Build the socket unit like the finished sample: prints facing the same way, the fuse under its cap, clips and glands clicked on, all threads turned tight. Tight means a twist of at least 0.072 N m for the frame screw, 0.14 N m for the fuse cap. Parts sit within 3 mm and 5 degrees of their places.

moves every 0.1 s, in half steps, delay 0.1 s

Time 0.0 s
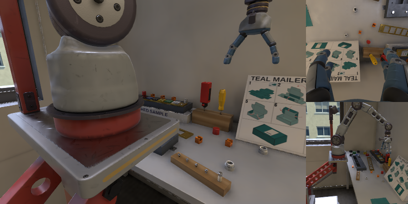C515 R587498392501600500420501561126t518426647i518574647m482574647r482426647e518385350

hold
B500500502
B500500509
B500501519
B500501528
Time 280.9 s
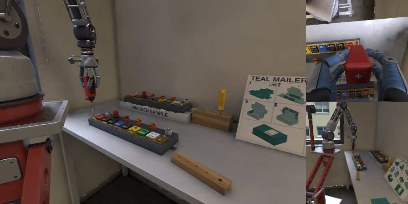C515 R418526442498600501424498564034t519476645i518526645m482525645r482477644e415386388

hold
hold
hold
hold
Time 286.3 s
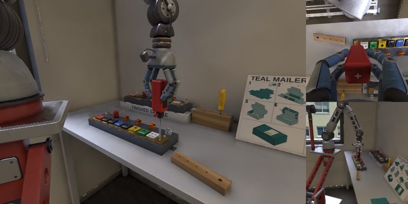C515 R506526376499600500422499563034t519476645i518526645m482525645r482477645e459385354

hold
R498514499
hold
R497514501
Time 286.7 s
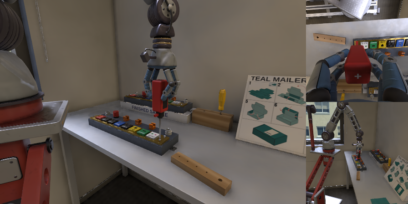C515 R506526376499600500422499563034t519476645i518526645m482525645r482477645e459385354

R497516501
hold
R498516499
R498518499
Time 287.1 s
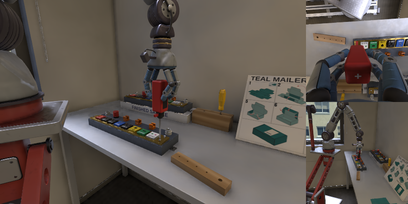C515 R506526376499600500422499563034t519476645i518526645m482525645r482477645e459385354

hold
hold
hold
hold
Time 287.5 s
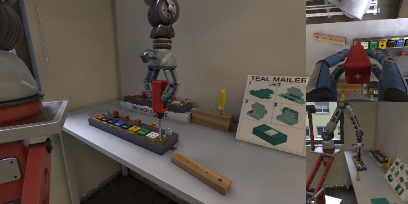C515 R506526376499600500422499563034t519476645i518526645m482525645r482477644e459385354

hold
hold
hold
hold
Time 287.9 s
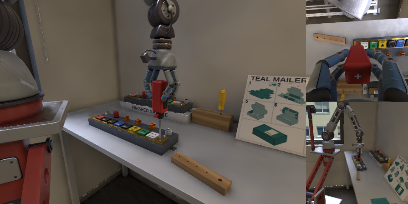C515 R506526376499600500422499563034t519476645i518526645m482525645r482477645e459385354

hold
hold
hold
hold
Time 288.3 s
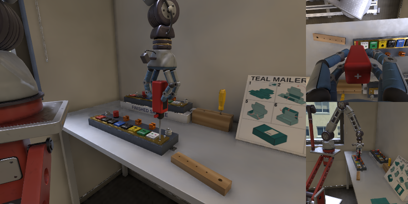C515 R506527376499600500422499563034t519476645i518526645m482525645r482477645e459385354

hold
hold
hold
hold
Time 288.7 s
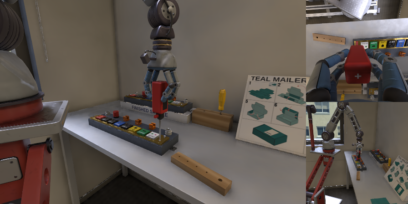C515 R506527376499600500422499563034t519476645i518526645m482525645r482477644e460385354

hold
hold
hold
hold
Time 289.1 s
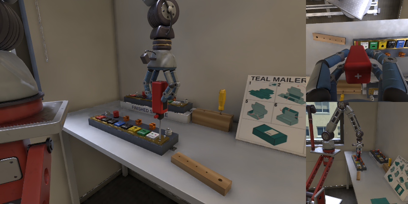C515 R506527376499600500421499562034t519476645i518526645m482525645r482477644e460385354

hold
hold
R500488500500502500500
R501468503500500500500
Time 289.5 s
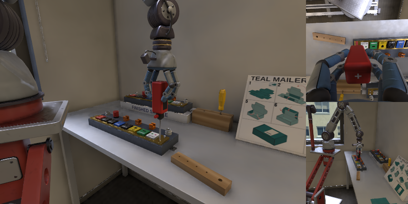C515 R506527376498600500421499561034t519476645i518526646m482525645r482477645e459385354

R509452511
R517444521
R520480528
R520508528
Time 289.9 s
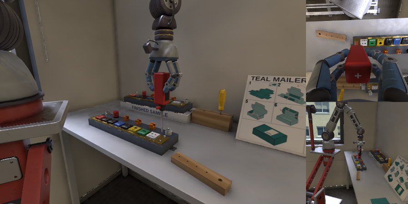C515 R508519380499600500421499561034t519476645i518526646m482525645r482477645e456383354

R514522519
R504522508
hold
R500502500
